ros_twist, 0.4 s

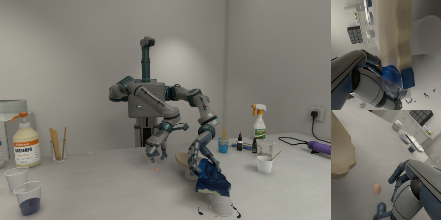R 656 27 24, 7 -7 -100, 70 -70 10, 24, tips 16 18 106, 16 78 105, 6 36 87, -9 31 78, -19 32 71. L 846 178 69, 78 21 -59, -26 97 0, 71, tips 16 -10 126, 22 -105 119, 3 -88 124, -13 -106 119, -28 -102 98. Camera 1411 -28 342, -98 12 -13, 12 99 -1

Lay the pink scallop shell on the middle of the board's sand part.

right_twist: {linear: {x: 0.024, y: 0.018, z: -0.011}, angular: {x: 0.00, y: 0.00, z: 0.05}}
right_gripper: {position: 0.024}
right_thumb: {thumb_x: 0.000, thumb_y: 0.000, thumb_z: 0.000}
right_index: {index_x: 0.000, index_y: 0.000, index_z: 0.000}
right_middle: {middle_x: 0.000, middle_y: 0.000, middle_z: 0.000}
right_ring: {ring_x: 0.000, ring_y: 0.000, ring_z: 0.000}
right_little: {little_x: 0.000, little_y: 0.000, little_z: 0.000}
left_twist: {linear: {x: 0.000, y: 0.000, z: 0.000}, angular: {x: 0.00, y: 0.00, z: 0.00}}
left_gripper: {position: 0.057}
left_thumb: {thumb_x: 0.000, thumb_y: 0.000, thumb_z: 0.000}
left_index: {index_x: 0.000, index_y: 0.000, index_z: 0.000}
left_middle: {middle_x: 0.000, middle_y: 0.000, middle_z: 0.000}
left_ring: {ring_x: 0.000, ring_y: 0.000, ring_z: 0.000}
left_little: {little_x: 0.000, little_y: 0.000, little_z: 0.000}
